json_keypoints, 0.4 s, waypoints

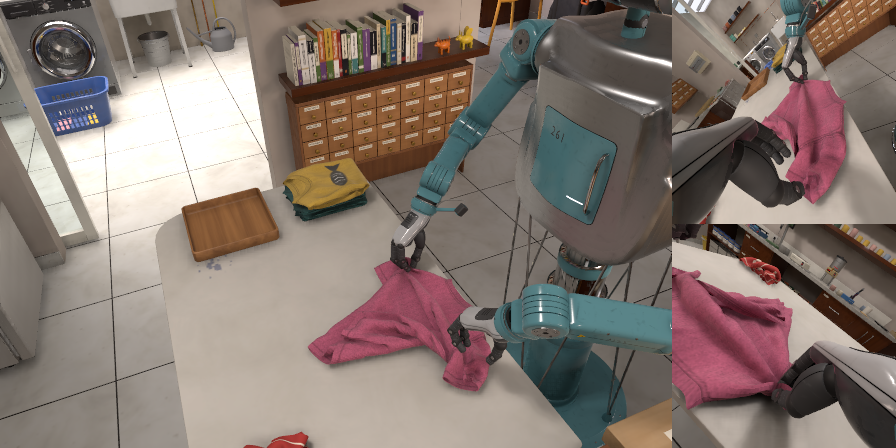R 421 -128 25, -3 15 -99, 99 14 -1, 0, tips 16 43 122, 17 57 125, 4 52 123. L 452 201 93, 0 0 -100, -42 91 -1, 38, tips 15 -20 124, 21 -73 125, 4 -73 125. Base. Camera 875 715 899, -24 -75 -61, -93 36 -7
{"right": {"points": [424.0, -146.6, 143.9, 410.9, -129.8, 25.4, 430.7, -127.0, 25.3], "thumb": [16.2, 43.1, 121.8], "index": [16.7, 57.0, 124.8], "middle": [4.0, 52.5, 122.5]}, "left": {"points": [452.2, 201.5, 212.6, 440.3, 227.1, 92.4, 464.6, 174.6, 92.8], "thumb": [15.1, -20.3, 124.2], "index": [21.1, -73.2, 125.3], "middle": [4.3, -73.1, 125.3]}, "base": [0.0, 0.0, 0.000]}

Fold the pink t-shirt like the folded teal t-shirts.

{"right": {"points": [423.9, -146.6, 143.8, 410.8, -129.8, 25.3, 430.6, -127.0, 25.2], "thumb": [18.7, 64.5, 111.5], "index": [19.6, 40.1, 117.3], "middle": [4.5, 48.3, 120.5]}, "left": {"points": [436.4, 188.2, 212.6, 419.9, 208.6, 92.0, 456.7, 164.0, 93.3], "thumb": [14.9, -20.5, 124.2], "index": [21.4, -73.6, 125.8], "middle": [4.4, -72.8, 124.7]}, "base": [0.0, -0.5, 0.000]}
